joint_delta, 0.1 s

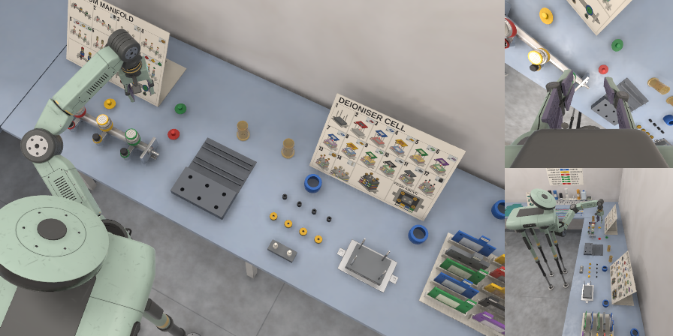R joints -56 114 75 83 68 107 118, 741 90 242, 0 1 -100, 48 -88 -1, 52. Torso joints 602. Base. Camera -63 -516 1771, 38 12 -92, 25 -97 -2

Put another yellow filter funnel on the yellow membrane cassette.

R547506516513488475459500 B500500500
